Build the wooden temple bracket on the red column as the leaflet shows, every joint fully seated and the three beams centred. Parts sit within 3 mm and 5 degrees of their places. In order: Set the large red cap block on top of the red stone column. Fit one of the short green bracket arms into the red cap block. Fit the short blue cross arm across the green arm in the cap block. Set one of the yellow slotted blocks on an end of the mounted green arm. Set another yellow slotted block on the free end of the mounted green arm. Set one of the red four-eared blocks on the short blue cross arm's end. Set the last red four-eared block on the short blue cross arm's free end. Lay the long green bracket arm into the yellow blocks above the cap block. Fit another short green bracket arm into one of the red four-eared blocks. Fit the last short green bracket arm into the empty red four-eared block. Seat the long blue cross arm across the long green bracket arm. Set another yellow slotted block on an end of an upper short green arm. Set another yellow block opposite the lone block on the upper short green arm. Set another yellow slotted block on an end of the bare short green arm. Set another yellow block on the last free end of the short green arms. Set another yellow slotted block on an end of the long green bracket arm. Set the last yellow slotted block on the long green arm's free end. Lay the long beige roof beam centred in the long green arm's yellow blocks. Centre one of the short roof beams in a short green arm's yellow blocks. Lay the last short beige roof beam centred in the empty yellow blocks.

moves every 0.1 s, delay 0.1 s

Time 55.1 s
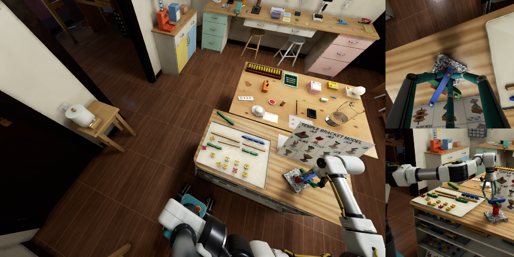C561 R671718278508599493466509594011t500481700i507505698m494505697e630643197

Rt500516495m499491499
hold
hold
R500501500500500501500
R501502500499500502500
R501504501499500503500
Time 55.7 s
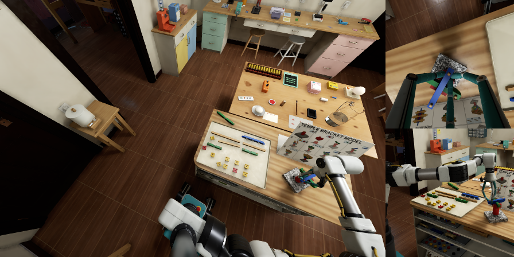C561 R671718278507600493466509594011t500481700i507505698m495505697e630643198

R502504501499500504500
R502503501499498503500
R502502500499497502500t500512496i498493498m500494499
Rt500504499i499498499m499498500
R500500500500498500500t500499500i499500500m499500500
